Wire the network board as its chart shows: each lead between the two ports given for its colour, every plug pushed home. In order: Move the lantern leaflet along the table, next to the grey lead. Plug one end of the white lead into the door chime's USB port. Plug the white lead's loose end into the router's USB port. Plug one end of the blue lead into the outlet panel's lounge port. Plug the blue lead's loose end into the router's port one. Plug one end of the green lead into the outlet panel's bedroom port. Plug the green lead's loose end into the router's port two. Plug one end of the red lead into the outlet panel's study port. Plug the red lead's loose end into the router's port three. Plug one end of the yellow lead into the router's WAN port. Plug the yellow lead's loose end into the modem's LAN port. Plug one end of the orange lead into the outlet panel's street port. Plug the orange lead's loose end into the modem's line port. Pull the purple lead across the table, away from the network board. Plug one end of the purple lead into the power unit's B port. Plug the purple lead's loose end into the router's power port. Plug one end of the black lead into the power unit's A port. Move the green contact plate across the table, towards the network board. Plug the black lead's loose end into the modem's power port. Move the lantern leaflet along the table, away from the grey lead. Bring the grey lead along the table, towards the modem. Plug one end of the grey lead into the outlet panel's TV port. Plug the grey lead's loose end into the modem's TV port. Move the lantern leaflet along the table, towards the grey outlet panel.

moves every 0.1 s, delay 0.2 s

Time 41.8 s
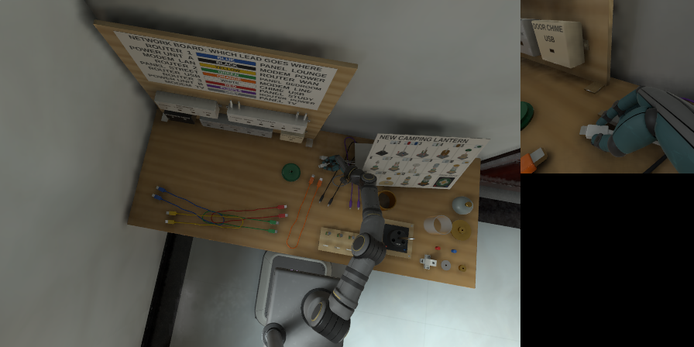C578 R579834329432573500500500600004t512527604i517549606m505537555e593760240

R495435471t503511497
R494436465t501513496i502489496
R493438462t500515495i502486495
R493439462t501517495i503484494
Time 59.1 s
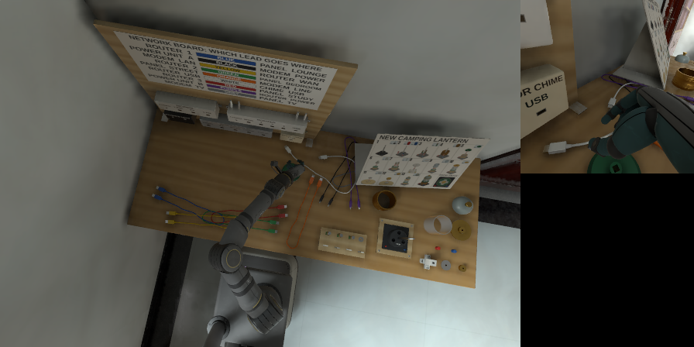C578 R541818329495577563600500508014t513521605i513559606m505536562e477752236

hold
Re514488499
hold
Re515489499
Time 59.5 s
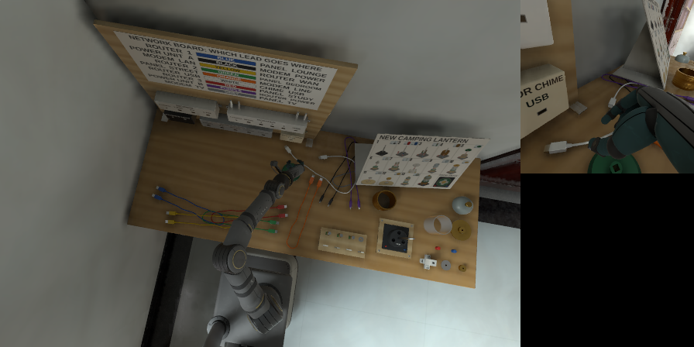C578 R541818329495577563600500508014t513521605i513559606m505536562e480748236

hold
Re517489498
Re517489498
Re521487498
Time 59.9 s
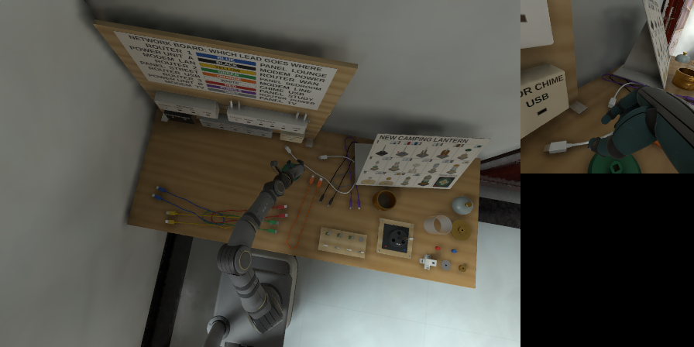C578 R541818329495577563600500508014t513521605i513559606m505536562e484745235

Re522488498
Re525488498
Re524489498
hold
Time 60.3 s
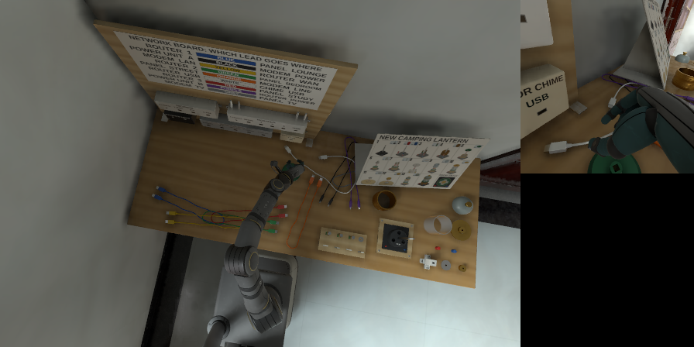C578 R541818329495577563600500508014t513521605i513559606m505536562e490741235

hold
hold
hold
R499480492
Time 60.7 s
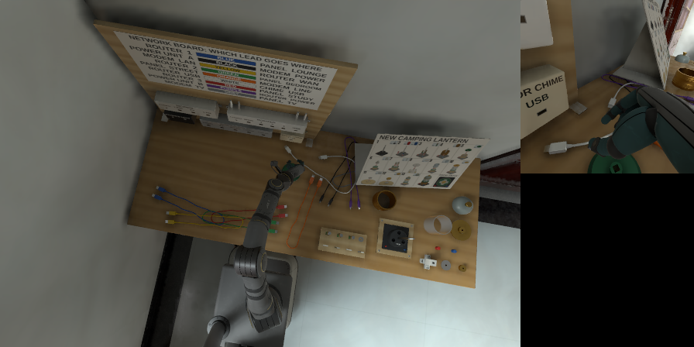C578 R541818329495577563600500508014t513521605i513559606m505536562e496739234

R498460484
R497443475
R496442470500499500500
R497450470500495502500
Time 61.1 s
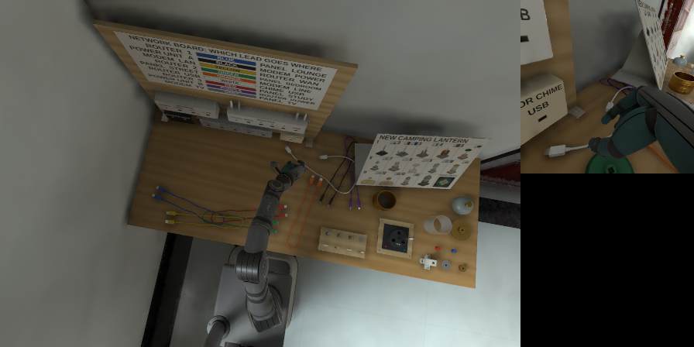C578 R541810326495577563600499508014t513521605i513559606m505536562e497735231

R498461473500490504500
R501476481500485505500
R503488489501481505500
R504497496503479505500
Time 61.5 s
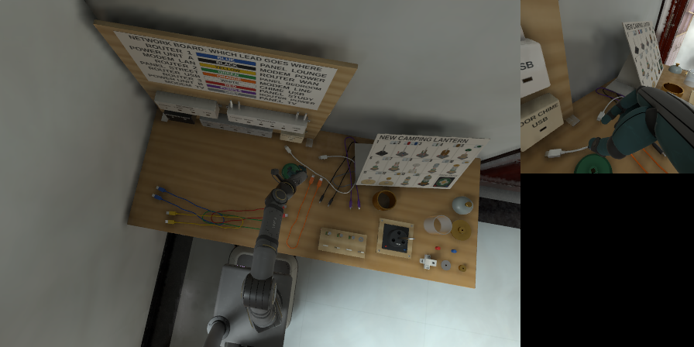C578 R539794317489577563599502515014t513521605i513559606m505536562e502724215

R505500499505478505500
R505500500507480504500
R506499500507483502500
R505499502508485501500
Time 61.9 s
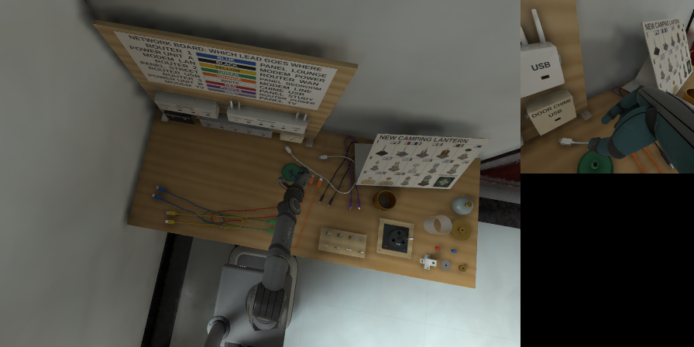C578 R540793315470574561592506538014t513521605i513559606m505536562e509721209

R506503508509484501500
R508509517510484502500e538513511
R510522528508488502500
R510535537
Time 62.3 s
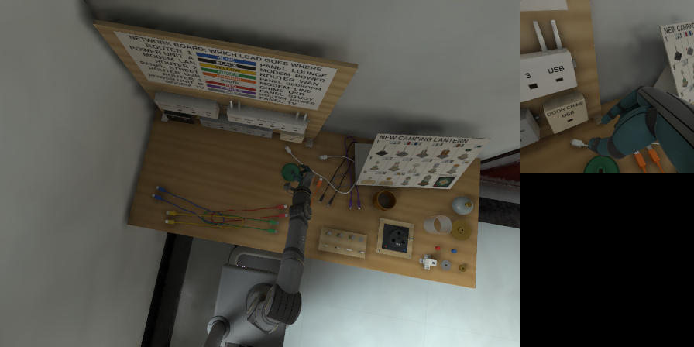C578 R541792316458568561584503554014t513521605i513559606m505536562e518721207

R509546542
R507552541
R507552536
R505547529500501499500
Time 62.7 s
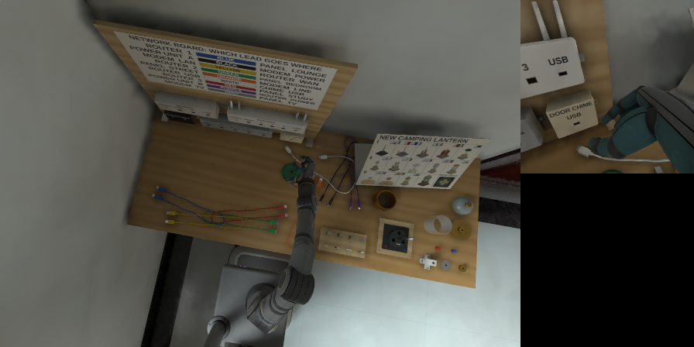C578 R544803328452564560579501561014t513521605i513559606m505536563e529729218

R503532518
hold
R501505502
hold
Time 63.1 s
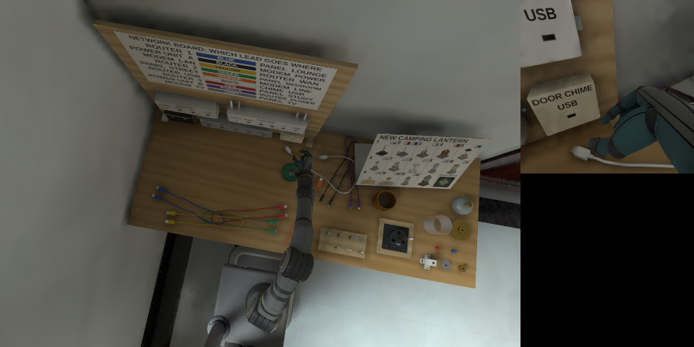C578 R545818337452564561579501561014t513521605i513559606m505536563e531741231

hold
R499502501
R495511507
R491523514
R487532519
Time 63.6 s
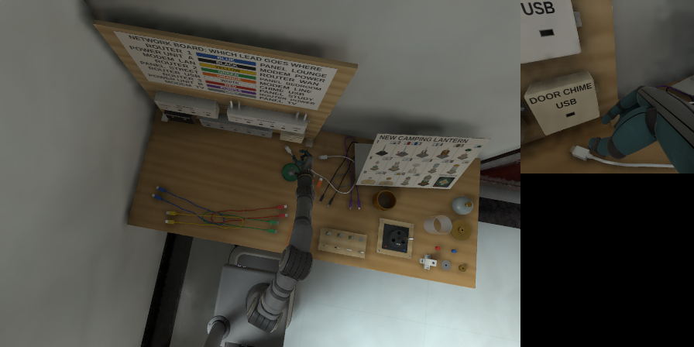C578 R545818337453564561579500561014t513521605i513559606m505536563e530741232

R486535521
R487534518
R489531515
R493525510
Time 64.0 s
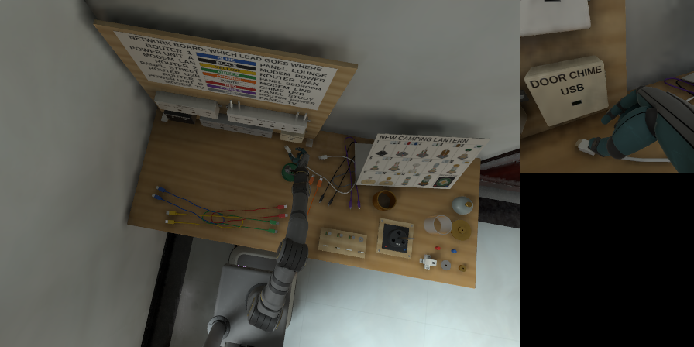C578 R542827342453564561579501561014t513521605i513559606m505536563e528748239

R496519505
R499511502
hold
hold
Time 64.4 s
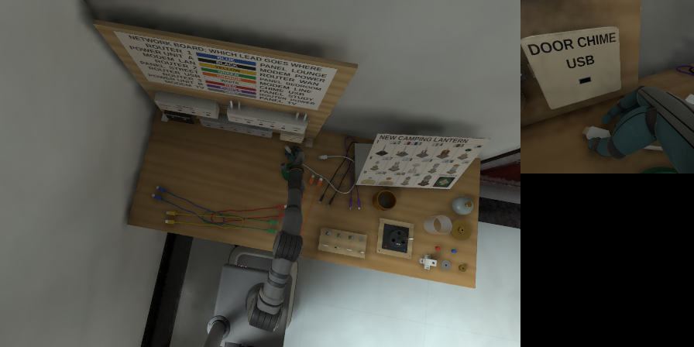C578 R539835346453564561579501561014t513521605i513559606m505536563e526756244

hold
R500502500501500498500t499506500i500495500
R500502500502500497500
R500502500502500497500i500495500
R500502500t498507500i500494500
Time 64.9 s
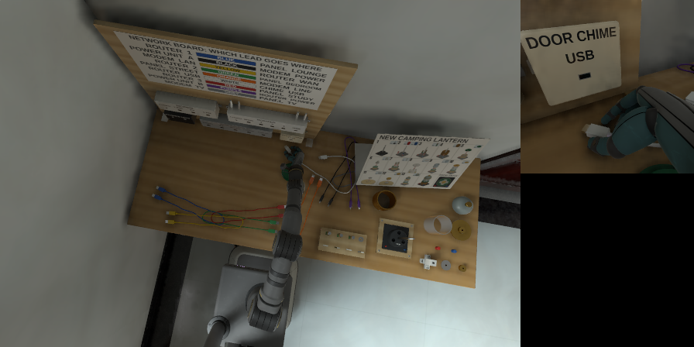C578 R539837347453564561579500561013t514521605i513558606m505536562e526757244

Rt498506499i500494500
Rt498507499i501493500
Rt498509497i501492497m500500499
R500501499t499515494i502486494m500500497
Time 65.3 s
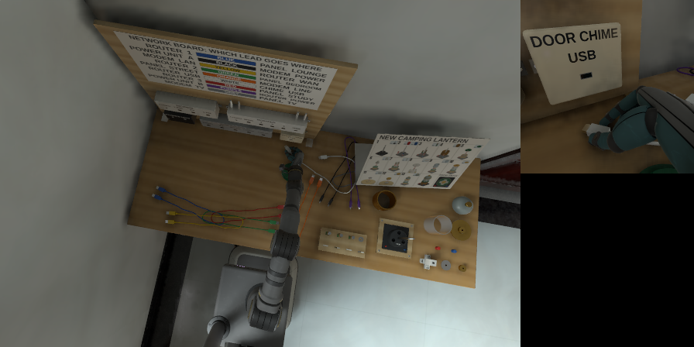C578 R539837347455564562579496561005t515527606i513552606m505536562e524757245

R500491497499500501500t500521491i503480491
R500479493498500503500i503481492m500500497
R498468478498500503500t500517494i503483494m500500497e500464481
R495465462t500511496i502489496e495454473
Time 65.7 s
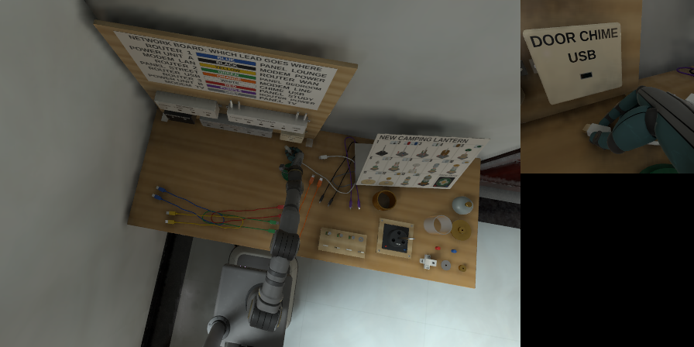C578 R539837346455564562579497561003t515528605i513551605m505537560e524757245

R492465453501502501500t500510497m500500497e485451470
R491466455504504501500t500512496i502487495
R494467474508509500500t500515495i502486495m500500497
R498470496511513499500t501517494i503484494
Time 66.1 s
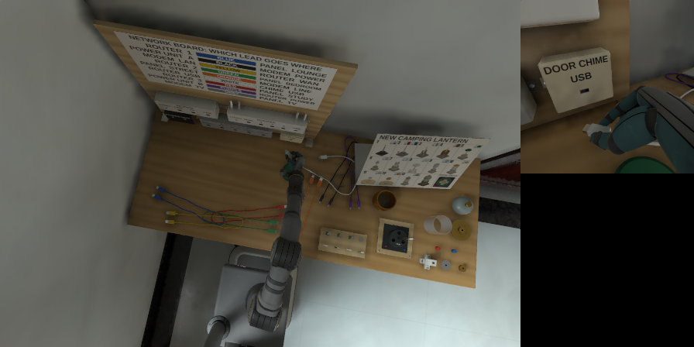C578 R537826337454563562580499560004t514528605i513551605m505537557e523744237

R502474514513517499500t501519493i503482493m500500498
R506478521512520499500t502520492i504481492m500501498
R507482519510521499500
R507486515507522499500
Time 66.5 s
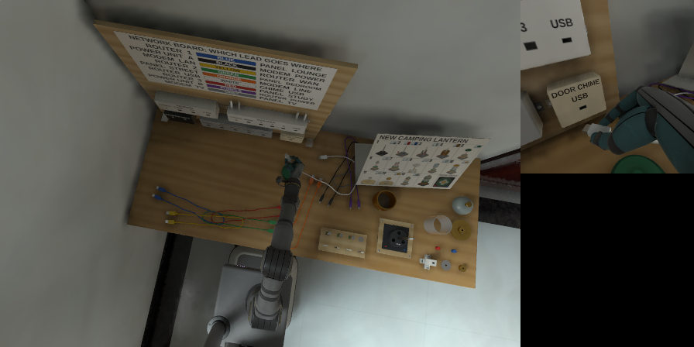C578 R536816332462556574587493550003t514528605i513551605m505537554e515737233

R506491510504523500500t505519493i493481491
R505497505501524501500t505515495i491488495
R502503500498524502500t502506498
R499508496496522503500t503490505i496510504m500499510
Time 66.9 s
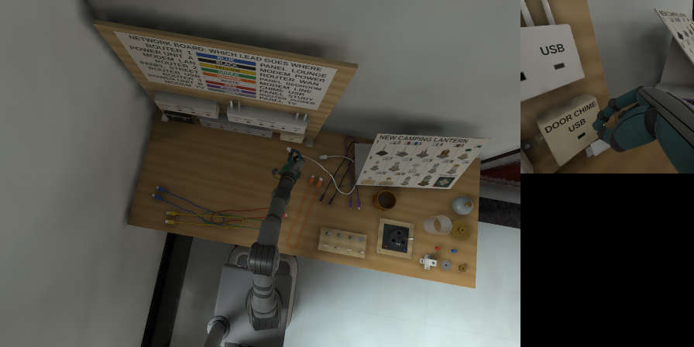C578 R539811338482549585596489527000t512541600i520538601m505538553e505739236

R498507496496516502500t504494505i498506504
R498505497i498504503e487506501
Rt504500502i499499501
Rt502504499i500496499
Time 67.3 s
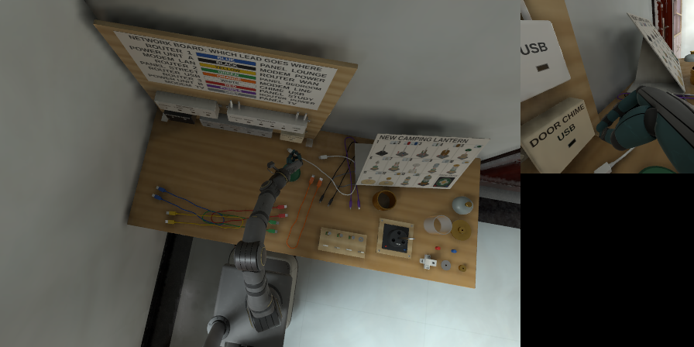C578 R540812338502551586600492503000t508537603i515544604m505536560e495743238

Rt503512496i502488496m500500498
Ri502489496m500500497
R499499487499495500500t502507497i501493497m500500498
R497498470498487501500t502497499i500503499m500499500
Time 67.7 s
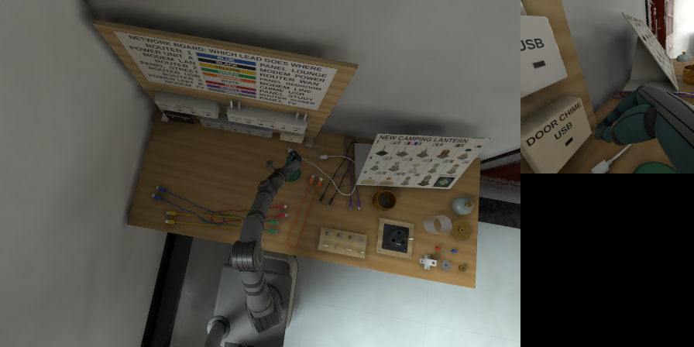C578 R540813337504552585600492500000t511536605i514544606m505537562e494744238

R496497454497481501500t501486500i499512500m500500502
R496498448496477502500t501484500i499514500
R501499451496476502500t500488500
R509499457495475502500
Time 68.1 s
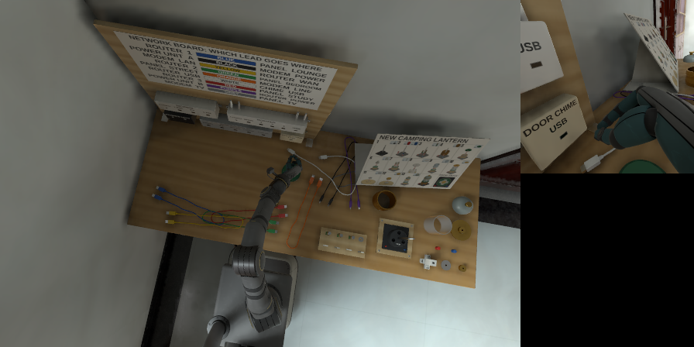C578 R539812330495553584599492510000t512533604i514547605m505536561e496738233

R521499470496475502500
R532499484495476501500
R536502502495476501500
R534505518495476500500
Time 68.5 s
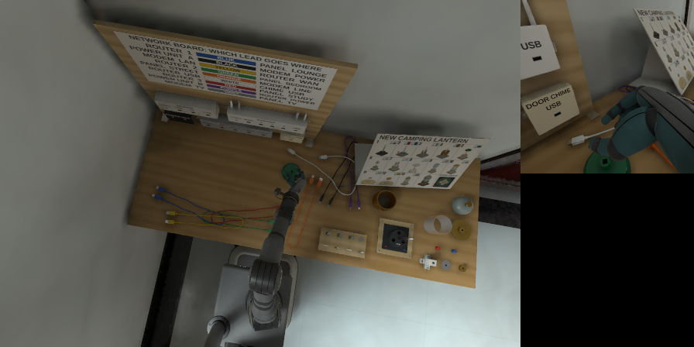C578 R540812315473557577593495537014t512521604i513558605m505537562e509728223

R528509533496476500500
R521511544496476499500
R517511550496476499500e533543531
R514511552496477499500
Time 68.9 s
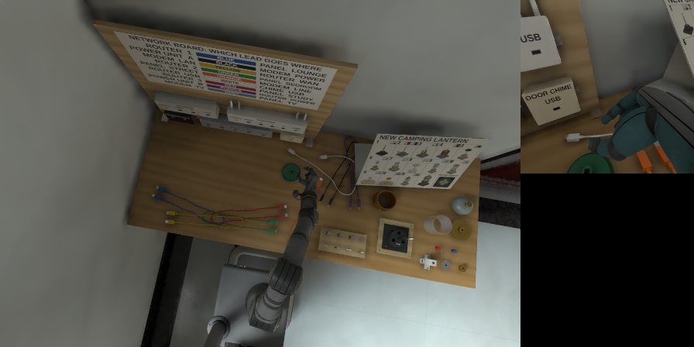C578 R550813318453561564579498561014t512521604i513558605m505537562e523732225

R511509539497483499500
R506506523
hold
hold
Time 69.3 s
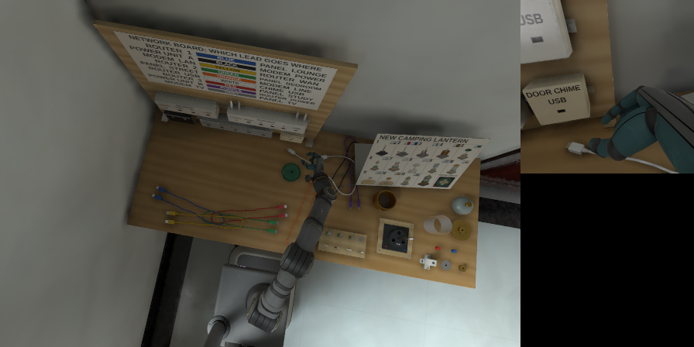C578 R554817334439564547561500579014t512521604i513558605m505537562e533746235

hold
R493511506
R484522512500499500500
R477532517
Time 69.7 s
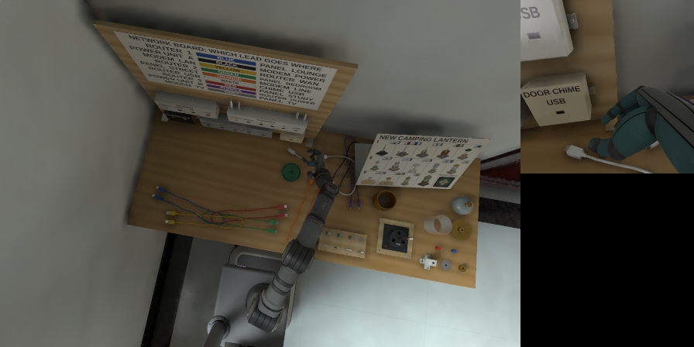C578 R555818336438564545559500581014t512521604i513558605m505537562e533749236

R475534519
R478534517
R481532514
R488526509
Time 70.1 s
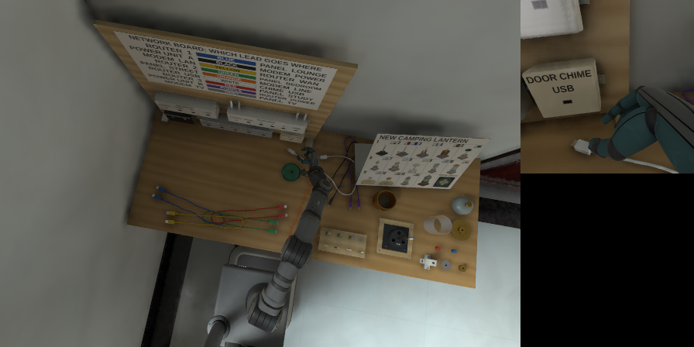C578 R549826340437564544558500581014t512521604i513558605m505537562e533754240

R493520505
hold
R499505500
hold
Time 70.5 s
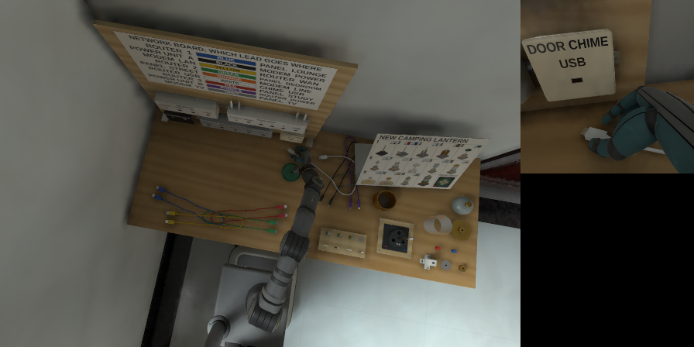C578 R544836344437564544558500581014t512521604i513558605m505537562e532762244

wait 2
R500501500
Rt500500501
hold
R500501500
Rt499499500
